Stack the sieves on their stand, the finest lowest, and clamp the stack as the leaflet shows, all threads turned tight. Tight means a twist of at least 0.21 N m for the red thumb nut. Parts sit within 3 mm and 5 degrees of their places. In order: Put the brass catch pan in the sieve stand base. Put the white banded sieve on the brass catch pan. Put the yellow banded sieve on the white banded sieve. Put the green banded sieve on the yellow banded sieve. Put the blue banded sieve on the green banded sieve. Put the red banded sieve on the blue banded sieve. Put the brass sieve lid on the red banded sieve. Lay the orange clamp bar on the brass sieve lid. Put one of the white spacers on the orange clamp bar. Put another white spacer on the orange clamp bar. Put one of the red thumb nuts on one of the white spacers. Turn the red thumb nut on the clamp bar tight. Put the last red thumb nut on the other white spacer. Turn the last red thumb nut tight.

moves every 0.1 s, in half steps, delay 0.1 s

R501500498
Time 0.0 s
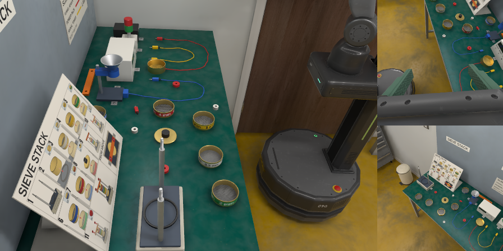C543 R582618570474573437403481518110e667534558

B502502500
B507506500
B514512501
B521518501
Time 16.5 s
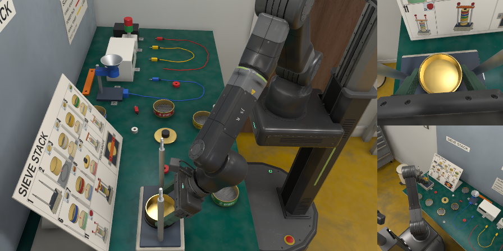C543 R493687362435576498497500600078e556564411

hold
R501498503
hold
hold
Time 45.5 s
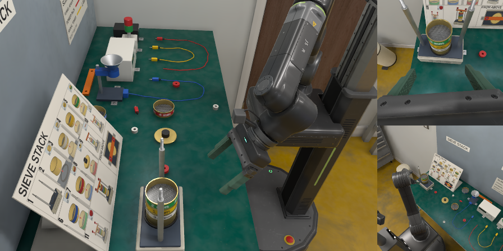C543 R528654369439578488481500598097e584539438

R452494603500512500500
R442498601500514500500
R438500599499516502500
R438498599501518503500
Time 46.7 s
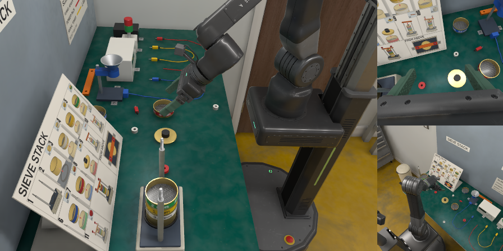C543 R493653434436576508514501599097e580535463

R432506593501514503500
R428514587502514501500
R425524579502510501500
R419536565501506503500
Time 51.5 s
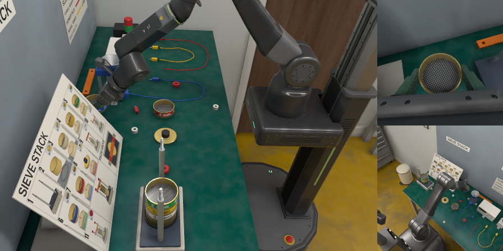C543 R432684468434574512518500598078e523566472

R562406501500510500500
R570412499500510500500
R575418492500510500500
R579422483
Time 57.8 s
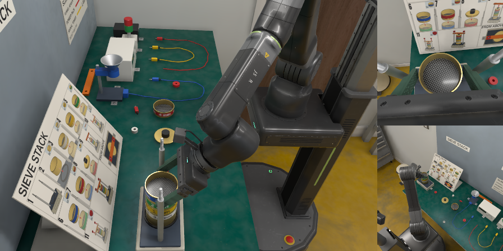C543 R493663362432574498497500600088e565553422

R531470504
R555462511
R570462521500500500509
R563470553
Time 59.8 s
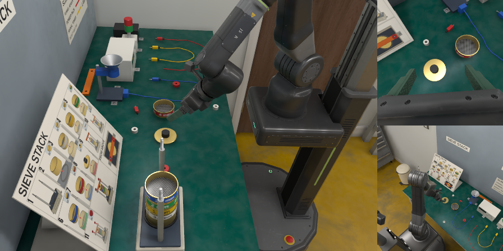C543 R503675451445578529547501588097e565541454

R485538604501524498500
R483542590501520498500
R481542571500512500500
R482538545
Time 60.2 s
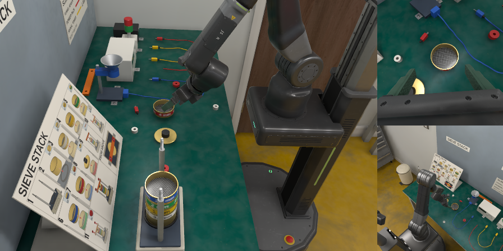C543 R499685473452579537561500579097e550547460

R486530524
R494516508
R499504502
hold
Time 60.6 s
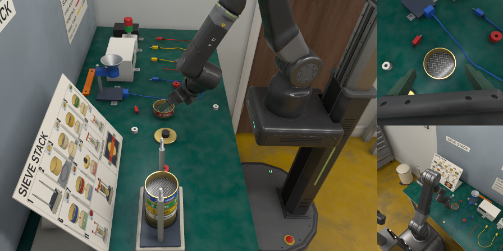C543 R497689477451579537561500579097e544550460

hold
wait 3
R501500498
hold
hold
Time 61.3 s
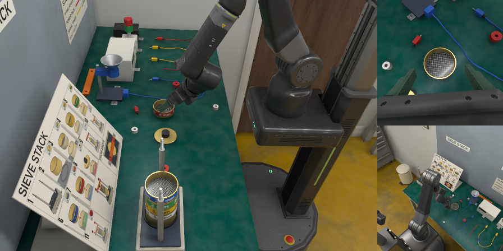C543 R497689476451579538561500579097e544550460

hold
R492512507
R484526514
R478536518
R477538520
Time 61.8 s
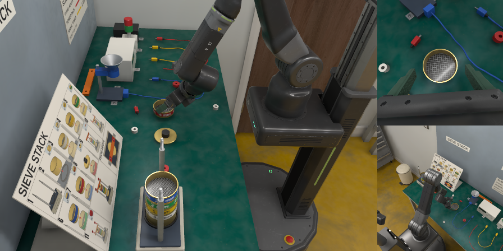C543 R495693478451579537561500579097e540553460

R480534517
R486524511500500500460
R493512505500500500460
R498504504500500500460
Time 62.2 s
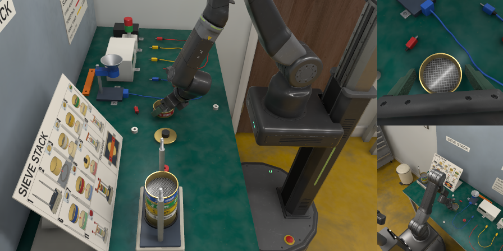C543 R491700481452579537561500579097e532559460

hold
R502498501500500500460
R503498499500500500490
R502498501500500500490
R502498501500500500490
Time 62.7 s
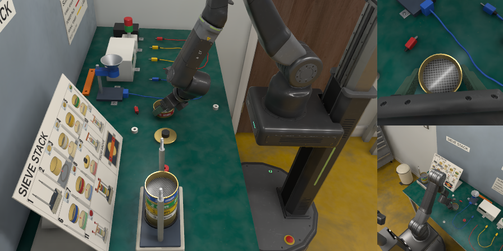C543 R491700481452579538561500579078e531560460

hold
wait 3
R503480499
R504460497499502502500
R508438488
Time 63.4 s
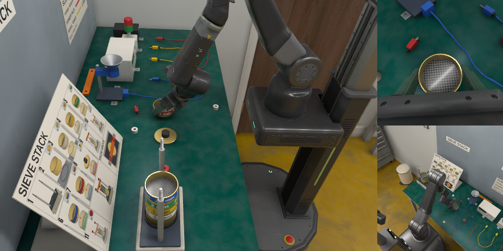C543 R490698481452579538561500579078e533559461

R511426474500498500500
R517428448500490500500
R521438426500484500500
R524450409500480500500
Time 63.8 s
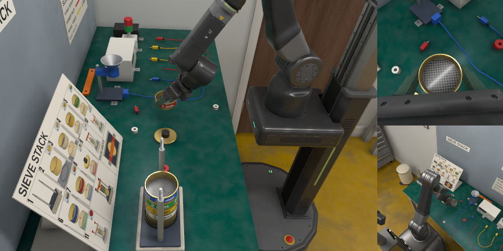C543 R493683473450579536558500581078e547548462

R528458402500478500500
R529462401500478500500
R528462402498476499500
R528464402498476499500
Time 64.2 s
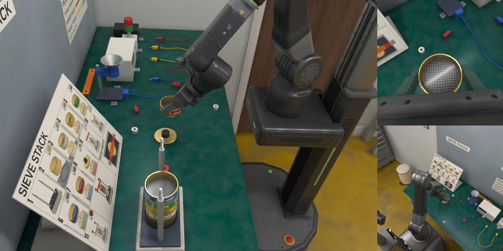C543 R498674452445579528545499589078e561542457

R529464401500476500500
R530462399500476500500
R529462401498476499500
R528462402498478499500
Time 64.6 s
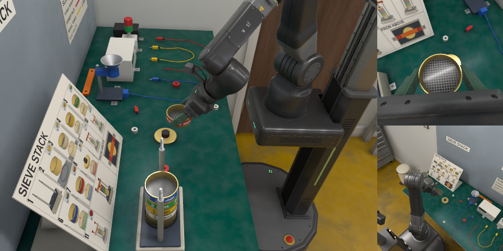C543 R505665428441579516526500596078e574538453

R529464401500478500500
R527462400499478502500
R527464400497480501500
R524466401498482499500
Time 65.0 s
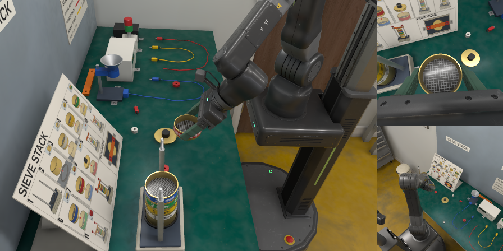C543 R510658409439579508513500599078e579537451

R521466399500482500500
R515468398500484500500
R508472397500486500500
R495478397498488499500
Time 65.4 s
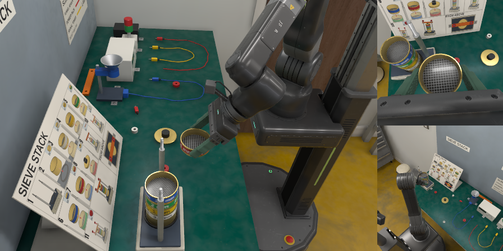C543 R514651387439579501501499600078e581538446

R481484399498492499500
R458492413
R441500429499500502500
R433506454
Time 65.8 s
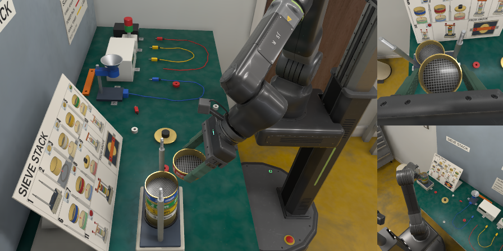C543 R507649367439579498496500600078e576542435

R435508475
R444506491
R462504499
R481500502
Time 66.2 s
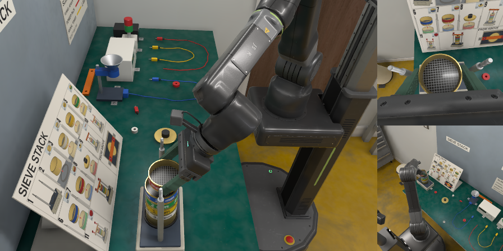C543 R494651361439579498497500600078e568548429

R496498503500502500500
hold
hold
hold
hold
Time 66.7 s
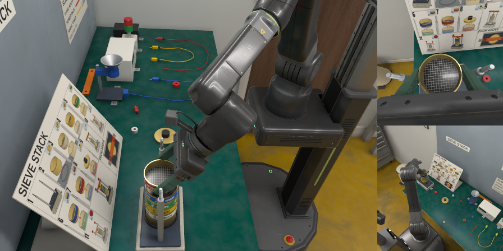C543 R493651361439579499497500600078e566549428

hold
R503496504
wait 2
R501498503
hold
R501504503
R501512503
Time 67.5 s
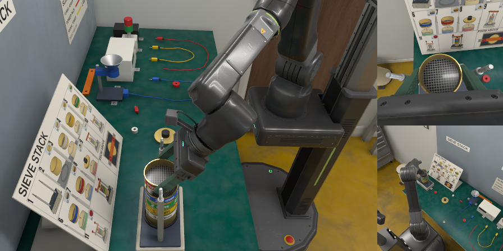C543 R493651362439579499497500600078e566548429

R501518503
R501516503
R504514502
R504512502
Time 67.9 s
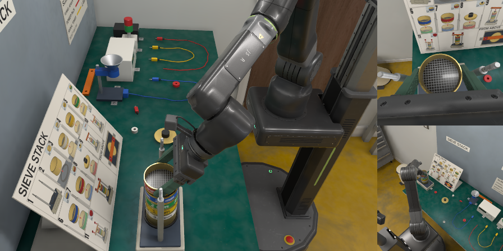C543 R493655362439579499497500600078e565550427

R502508501
R501502503
hold
hold
R501500503500500500510
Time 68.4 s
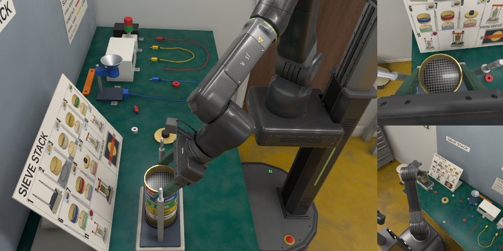C543 R493657362439579499497500600078e565550426

hold
hold
hold
hold
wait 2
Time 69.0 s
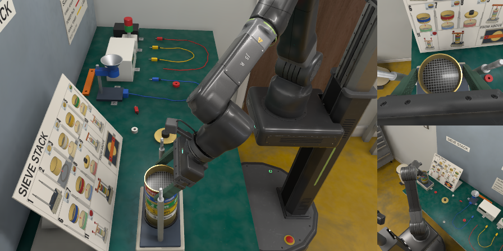C543 R493657362439579499497500600088e564550426

hold
R514484503
R530470503
R553460506
R568462516500500500462
R568476547
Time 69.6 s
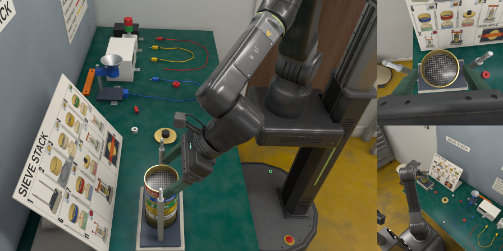C543 R501651362439579498497500600088e572546431

R555492578
R532510598500504500500
R513526605500508500500
R501538603500512500500
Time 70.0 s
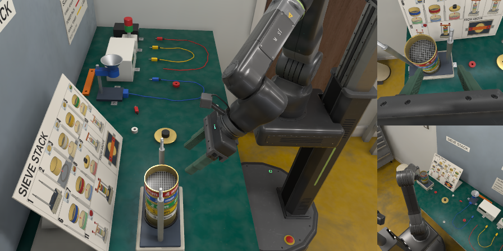C543 R511651379438579499499500600050e578540442

R496542603500514500500
R493546601501514498500
R490548602501516498500
R488548601500516500500
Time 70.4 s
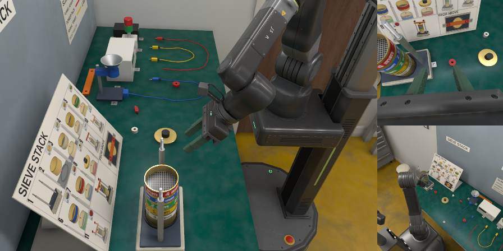C543 R510659398439579504507500600050e577539445

R489548599502518501500
R489548599502520501500
R487550598500520500500
R487552598500520500500
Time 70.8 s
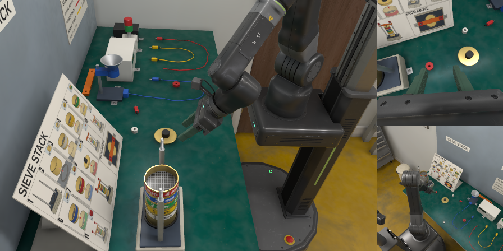C543 R508670419440579512520500598050e571540447

R487554594500518500500
R484552579502514501500
R481552562502510501500
R481544538
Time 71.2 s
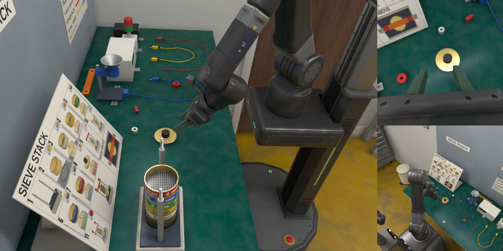C543 R504683440442579520533500594050e557546445

R484532519
R492514507
R499504502
hold
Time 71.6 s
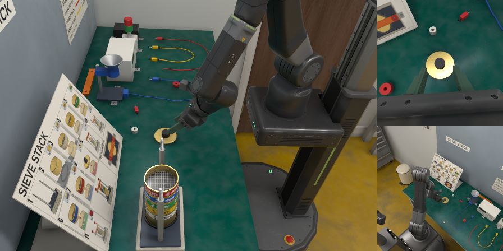C543 R501689444442579521534500594050e551550443

hold
hold
hold
R491512505
R480526508
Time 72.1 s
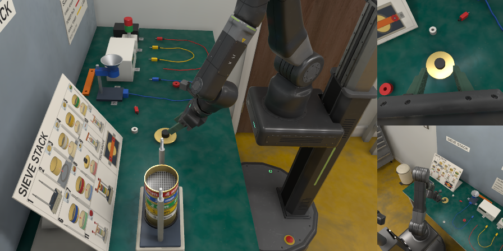C543 R501690444442579521534500594050e550551443

R472538511
R472538511
R478532509
R483524507500500500460
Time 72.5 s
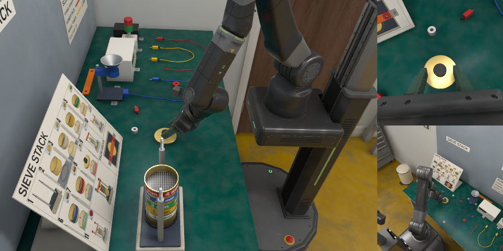C543 R495698446443579521534500594050e541557440

R491512505500500500460
R496504503500500500460
hold
R502500501500500500460
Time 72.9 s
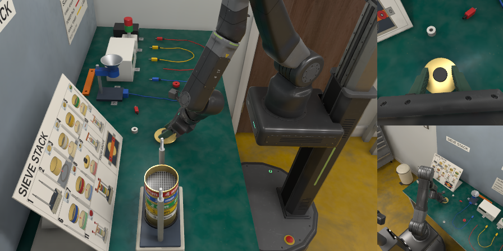C543 R493700447443579521534500594034e539559440

R504498502500500500473
hold
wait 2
R502478501
R503456499
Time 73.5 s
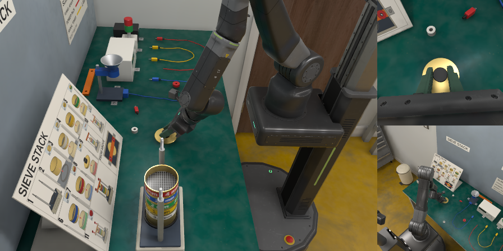C543 R493700447443579521534500594027e539559440

R508432488
R513418473500496500500
R521416448500492500500
R527426426498486499500
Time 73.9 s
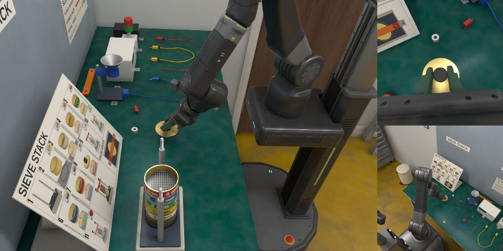C543 R495687444442579521534499594027e550549446

R532434413497482501500
R533440409499482502500
R534442408500482500500
R535444406500480500500
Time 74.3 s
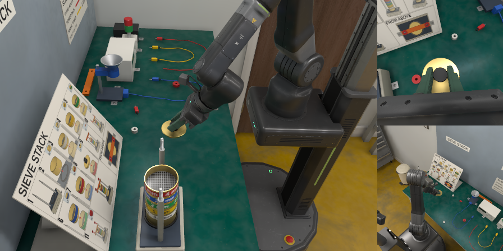C543 R501672426440579514523500597027e566541448

R535444406498480499500
R535444406498482499500
R532442407500484500500
R531444406500484500500
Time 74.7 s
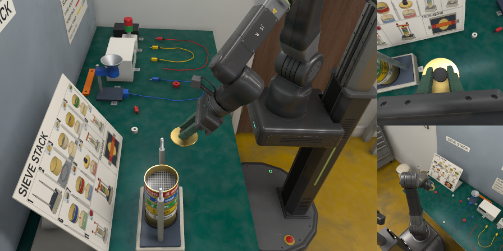C543 R508660406439579506509500600027e577538448

R527446404500484500500
R522448401498486499500
R509452400498490499500
R495458402499492502500
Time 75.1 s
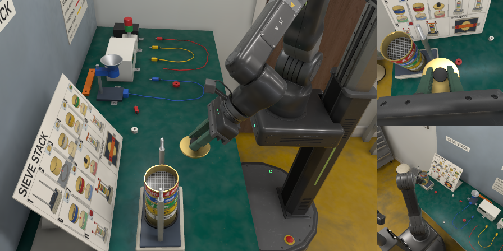C543 R514647382439579499497500600027e581538444

R466474410499498502500
R440488426498504499500
R424502451
R423506475499500502500
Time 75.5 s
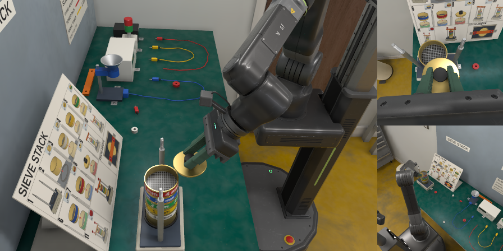C543 R507643365439579498497499600027e576542436

R439506492
R461504498499500502500
R481500502
hold
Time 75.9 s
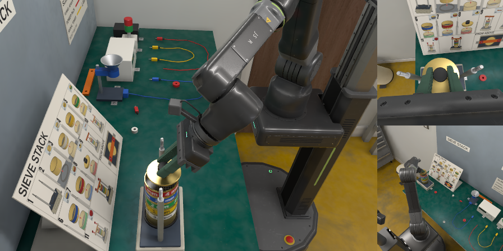C543 R493645362439579498497500600027e568547431

hold
hold
R504508502
R504516502
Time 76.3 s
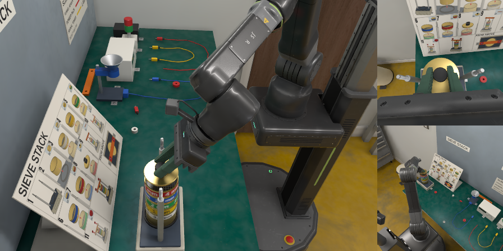C543 R493645362439579498497500600027e568547431

R501518503
R501514503
R501512503
R502512501
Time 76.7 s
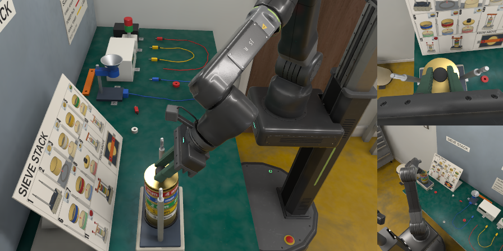C543 R493649362439579498497500600027e567548430

hold
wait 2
R501500503500500500513
hold
hold
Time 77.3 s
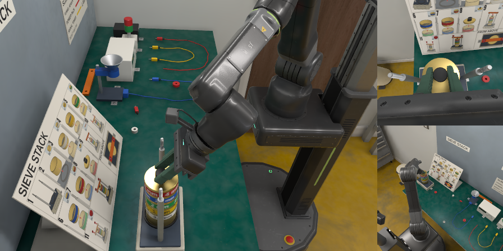C543 R493650362439579498497500600027e567548429

hold
hold
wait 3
R516484503
R530468503499498502500
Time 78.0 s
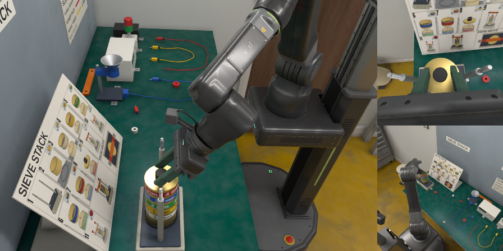C543 R493650362439579499497500600040e567548429

R544460506501488507500
R551464509502478514528
R552468521503472517500
R549472537504470520500
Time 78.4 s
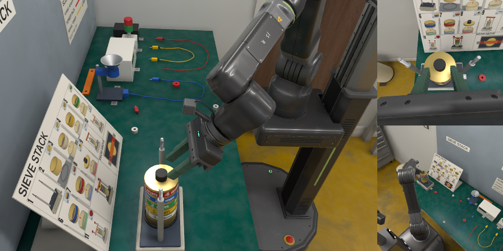C543 R502643363434575492486498599040e577542437

R530480562507472521500
R510490585510472521500
R491498600510474521500
R481500607511474519500
